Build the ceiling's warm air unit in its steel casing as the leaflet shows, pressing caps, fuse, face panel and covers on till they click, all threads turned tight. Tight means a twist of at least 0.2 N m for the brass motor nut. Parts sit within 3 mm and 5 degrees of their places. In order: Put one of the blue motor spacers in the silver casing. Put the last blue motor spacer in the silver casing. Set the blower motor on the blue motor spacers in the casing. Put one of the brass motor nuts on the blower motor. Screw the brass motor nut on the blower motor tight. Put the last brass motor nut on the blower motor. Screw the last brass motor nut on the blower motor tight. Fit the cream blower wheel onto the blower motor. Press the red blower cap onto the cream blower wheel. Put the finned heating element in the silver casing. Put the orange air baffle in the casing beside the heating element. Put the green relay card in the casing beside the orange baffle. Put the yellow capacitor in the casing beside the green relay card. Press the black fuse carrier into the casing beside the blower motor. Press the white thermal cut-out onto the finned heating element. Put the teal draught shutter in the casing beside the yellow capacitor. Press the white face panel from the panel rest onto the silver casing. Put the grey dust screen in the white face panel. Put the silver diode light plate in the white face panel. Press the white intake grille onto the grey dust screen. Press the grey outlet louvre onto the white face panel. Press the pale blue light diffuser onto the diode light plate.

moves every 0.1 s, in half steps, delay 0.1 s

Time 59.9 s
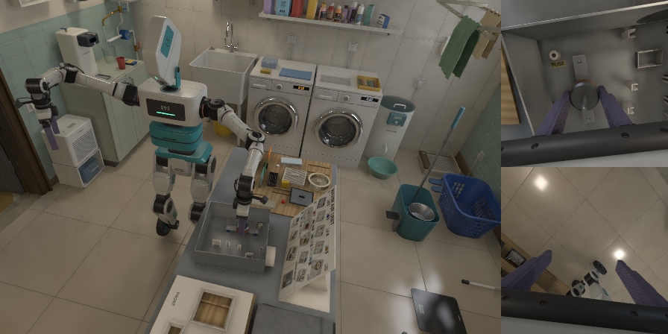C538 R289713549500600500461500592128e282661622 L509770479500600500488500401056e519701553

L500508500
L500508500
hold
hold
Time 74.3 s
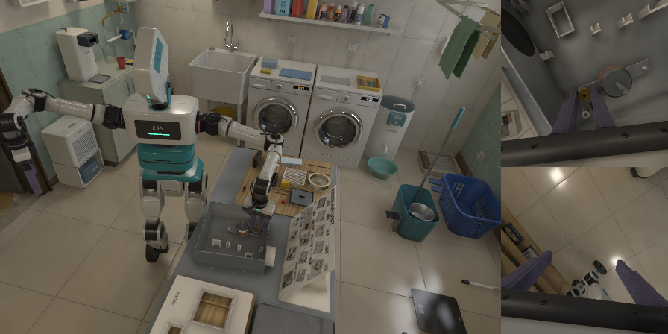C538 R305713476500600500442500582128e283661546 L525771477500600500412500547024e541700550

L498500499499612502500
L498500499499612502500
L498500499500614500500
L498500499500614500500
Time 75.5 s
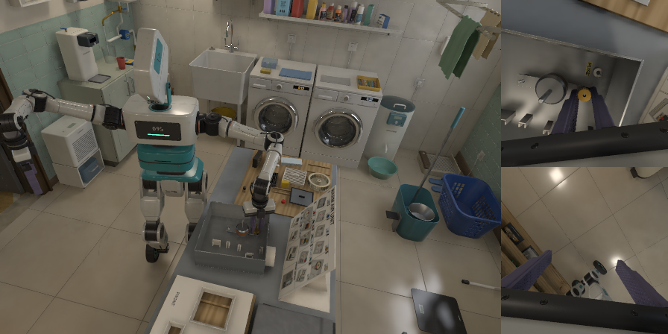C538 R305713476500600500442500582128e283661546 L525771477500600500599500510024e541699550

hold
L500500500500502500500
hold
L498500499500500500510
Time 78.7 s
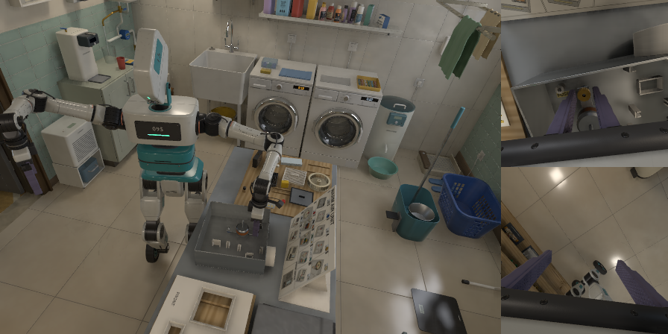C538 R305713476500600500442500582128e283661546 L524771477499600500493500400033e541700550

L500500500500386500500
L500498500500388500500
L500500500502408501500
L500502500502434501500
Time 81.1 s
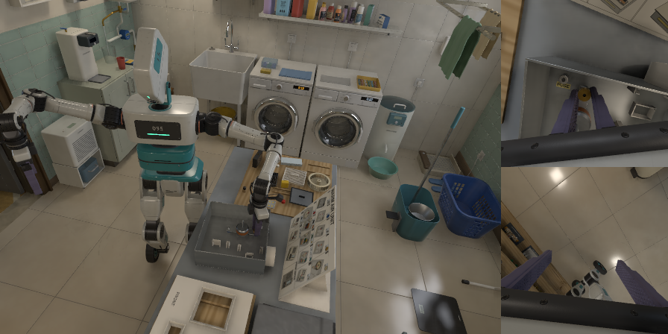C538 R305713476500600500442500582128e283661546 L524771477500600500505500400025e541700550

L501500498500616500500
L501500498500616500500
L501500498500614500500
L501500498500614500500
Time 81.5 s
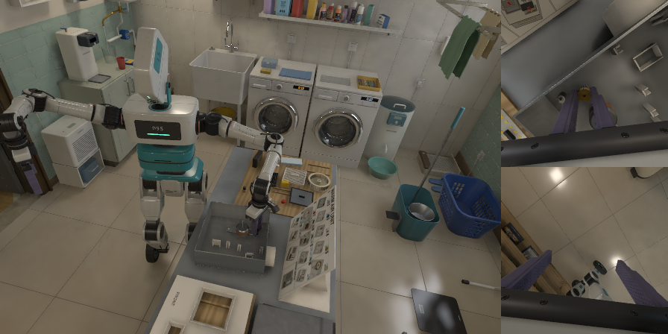C538 R305713476500600500442500582128e283661546 L524771477500600500427500432025e541700550

L501500498499614502500
L501500498499614502500e502490501
L499500497497614501500
L499500497497616501500
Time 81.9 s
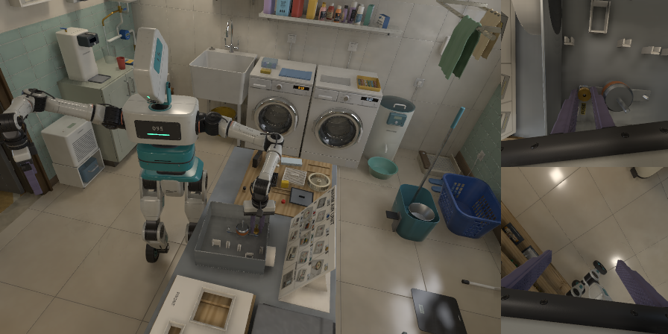C538 R305713476500600500442500582128e283661546 L525771477500600500400500501025e541699550

L499500497499616502500
L499500497500614500500
L499500497500614500500
L499500497500616500500
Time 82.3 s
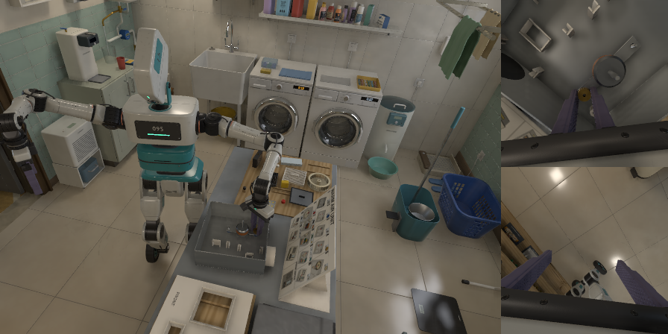C538 R305713476500600500442500582128e283661546 L525771477500600500436500577025e541699550

L498500499499616502500
L498500499499614502500
L498500499500614500500
L498500499500614500500
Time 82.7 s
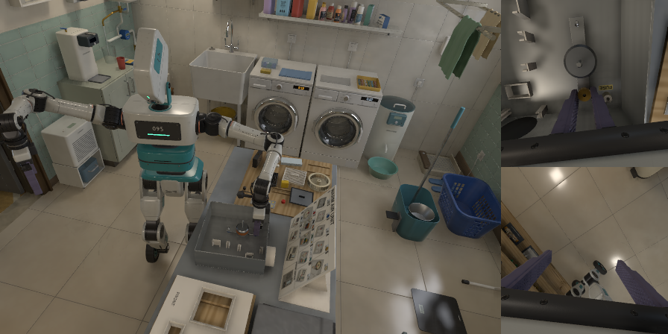C538 R305713476500600500442500582128e283661546 L525771477500600500518500598025e541700550

L498500499500614500500
L498500499500616500500e500494500
L498500499499612502500
L498500499499592502500
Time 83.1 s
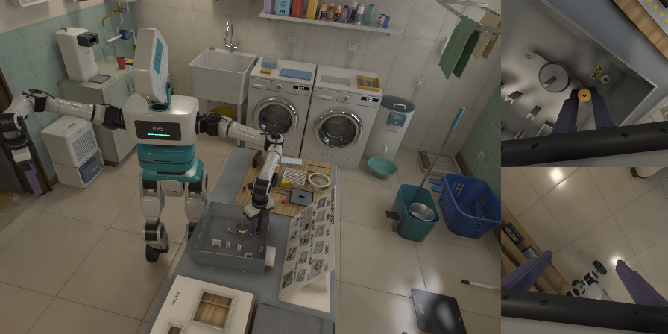C538 R305712476500600500442500582128e283660546 L525771477500600500592500540025e541699550

L498500499500566500500
L500500500500536500500
hold
L500500500500502500500
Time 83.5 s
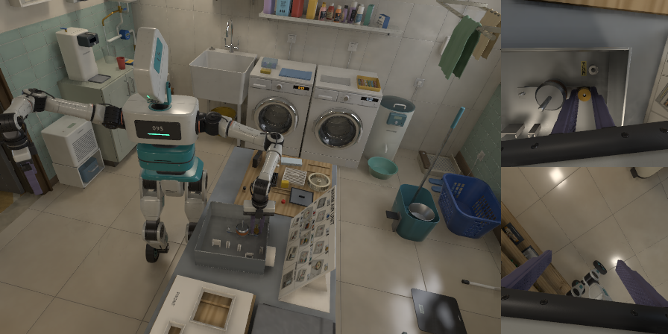C538 R305713476500600500442500582128e283661546 L525771477500600500600500500025e541699550

hold
L500500500500500500510
L500500500500500500509
hold
hold
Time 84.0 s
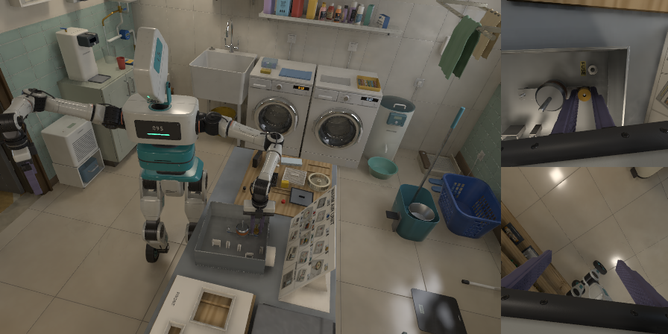C538 R305713476500600500442500582128e283661546 L525771477500600500600500499028e541699550

L500500500500494500500
L500500500500470500500
L500500500500442500500
L500500500500414500500
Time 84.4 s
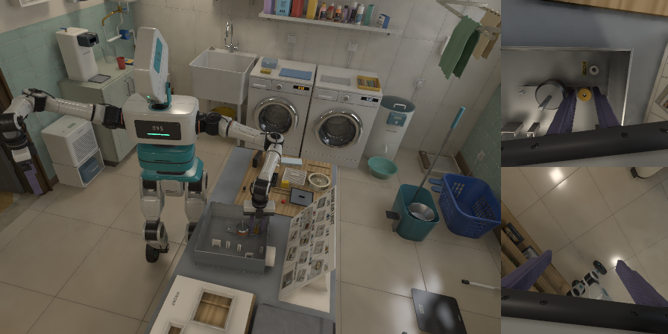C538 R305713476500600500442500582128e283661546 L524771477500600500600500509034e541699550

L500500500500394500500
L500500500500386500500
L500500500500386500500
L500500500500386500500e502492501
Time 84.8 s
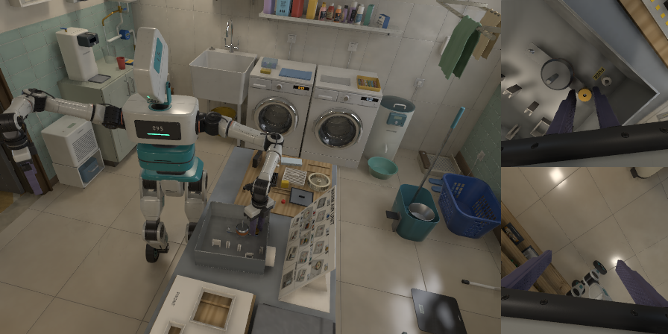C538 R305713476500600500442500582128e283661546 L525771477500600500567500574034e541700550

L499502502500386500500
L500498500500384500500
L500500500500384500500
L500500500500386500500
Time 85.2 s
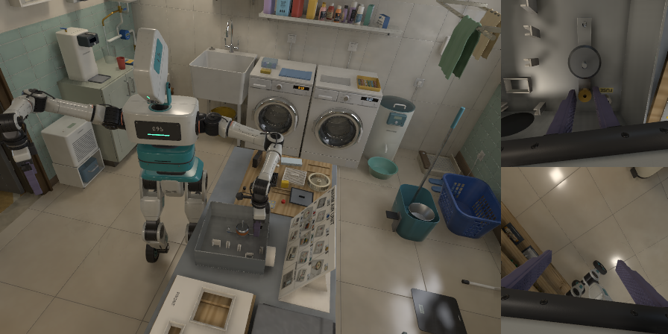C538 R305713476500600500442500582128e283661546 L524771477500600500475500597034e541699550

L500500500500386500500
L500500500500386500500
L500500500500386500500
L500500500500386500500
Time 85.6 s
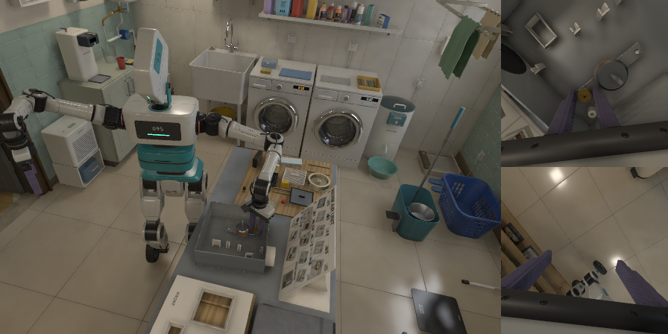C538 R305713476500600500442500582128e283661546 L524771477500600500415500553034e541700550

L500500500500384500500
L500500500500384500500
L500500500500386500500e500496500
L500500500500386500500
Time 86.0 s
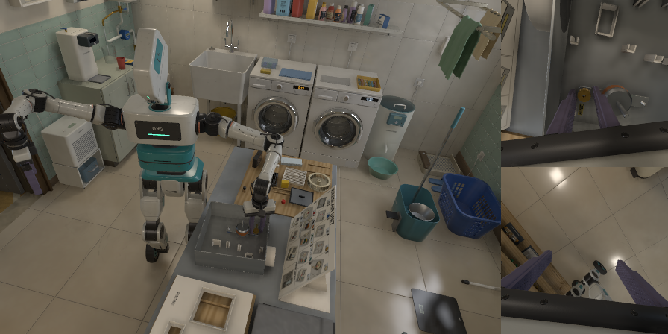C538 R305713476500600500442500582128e283661546 L524771477499600500405499469034e541700550

L500500500500386500500
L500502500501386498500
L500500500501386498500
L500500500500386500500
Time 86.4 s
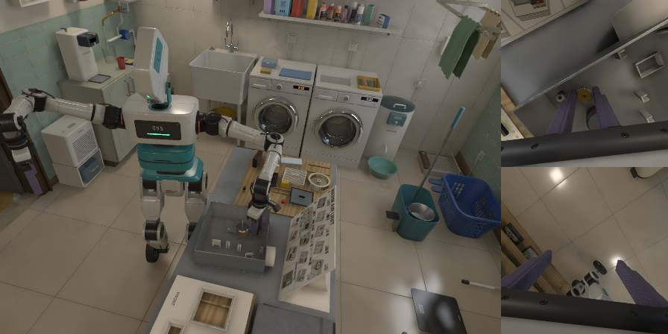C538 R305713476500600500442500582128e283661546 L525771477500600500462500408034e541700550

L500500500500384500500
L500500500500384500500e501492498
L500500500500390500500
L500498500500410500500
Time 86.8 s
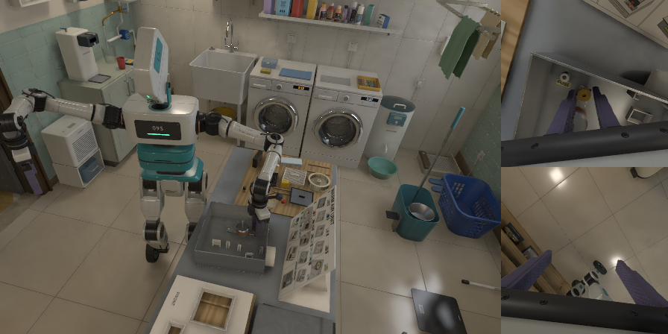C538 R305713476500600500442500582128e283661546 L524771477500600500546500411034e541700550

L499500502502434501500
L500500500500464500500
L500500500500488500500
hold
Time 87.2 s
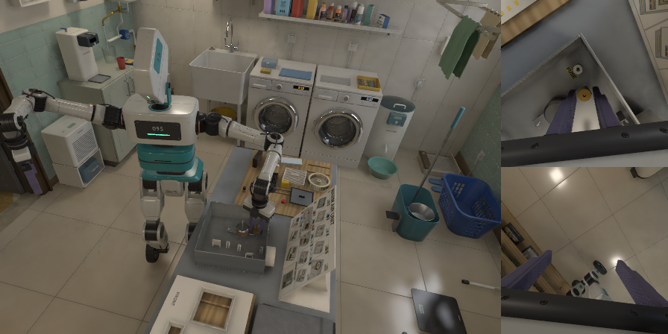C538 R305713476500600500442500582128e283661546 L524771477500600500584500446034e541700550

hold
L500502500500500500467
hold
L500500500
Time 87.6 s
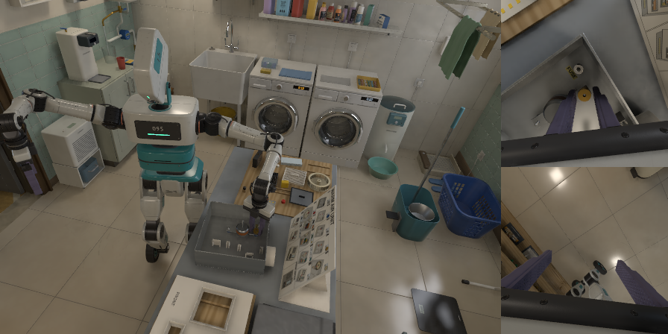C538 R305713476500600500442500582128e283661546 L524771477500600500585500447034e541700550

hold
hold
hold
L500500500500506500500
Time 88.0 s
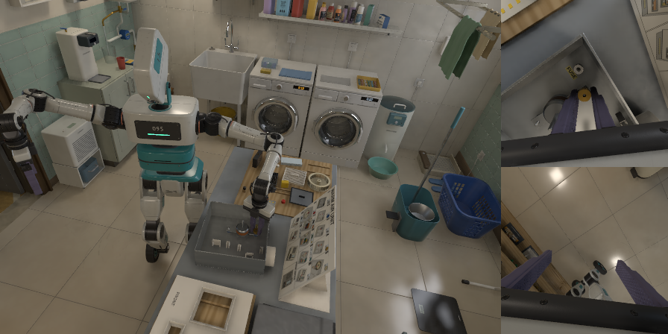C538 R305713476500600500442500582128e283661546 L524771477500600500585500447025e541700550

L500500500500530500500
L500500500500558500500
L500500500500586500500
L500500500500606500500
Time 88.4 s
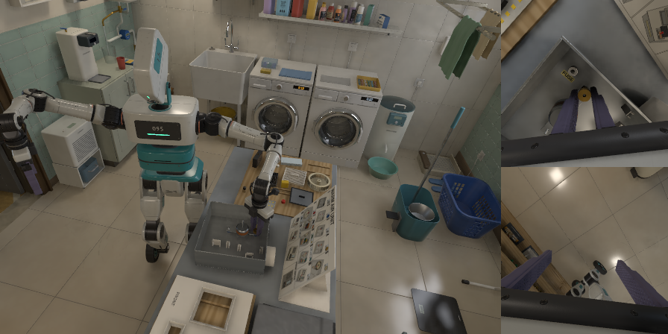C538 R305713476500600500442500582128e283661546 L524771477500600500564500423025e541700550

L500500500500614500500
L500500500500614500500
L501500498500614500500
L501500498500616500500
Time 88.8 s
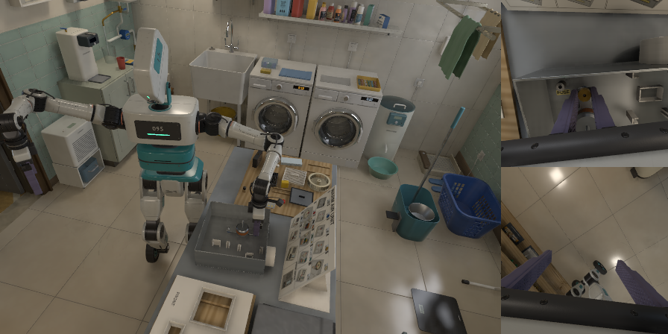C538 R305713476500600500442500582128e283661546 L524771477500600500484500401025e541700550

L501500498500616500500
L501500498500614500500
L501500498500614500500e501490498
L499500497500614500500
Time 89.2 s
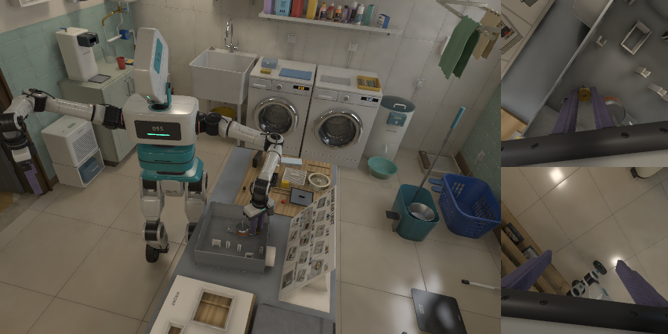C538 R305713476500600500442500582128e283661546 L524771477500600500409500459025e541700550

L499500497500614500500
L499500497500616500500
L499500497499616502500
L499500497499614502500
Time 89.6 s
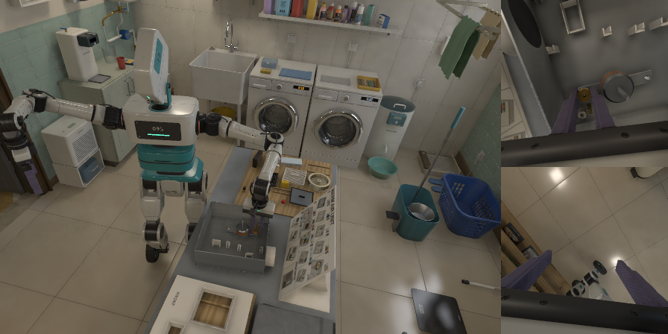C538 R305713476500600500442500582128e283661546 L525771477500600500406500533025e541699550

L499500497500614500500
L498500499500616500500
L498500499500616500500
L498500499500614500500
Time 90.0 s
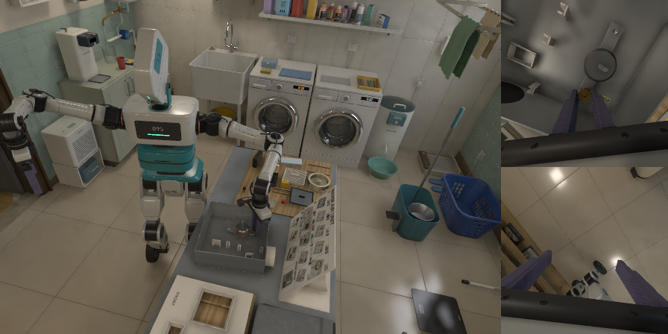C538 R305713476500600500442500582128e283661546 L525771477500600500465500594025e541700550

L498500499500614500500
L498500499500614500500
L498500499500614500500e500496500
L498500499500616500500
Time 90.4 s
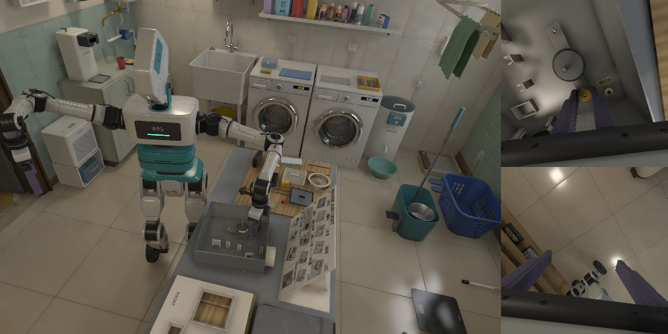C538 R305713476500600500442500582128e283661546 L525771477500600500548500588025e541700550

L498500499500616500500
L498500499500610500500
L498500499500592500500
L500500500500568500500
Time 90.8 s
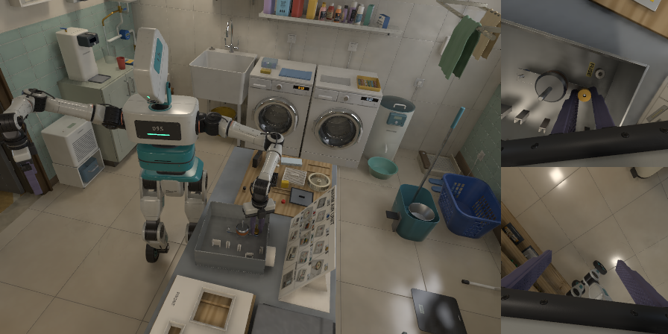C538 R305713476500600500442500582128e283661546 L525771477500600500597500523025e541700550

L500500500500536500500
L500500500500512500500
hold
hold
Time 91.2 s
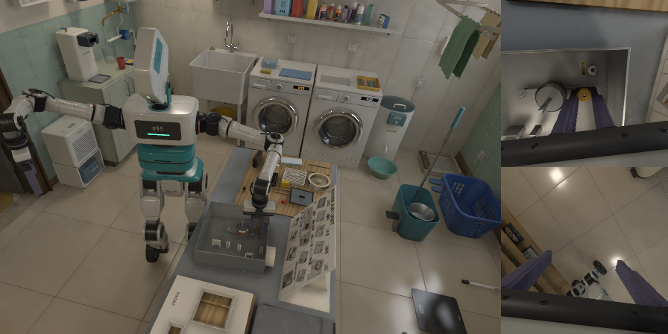C538 R305713476500600500442500582128e283661546 L525771477500600500600500499025e541700550

L500500500500498500510
L500500500500500500509
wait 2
L500500500500494500500
L500500500500470500500
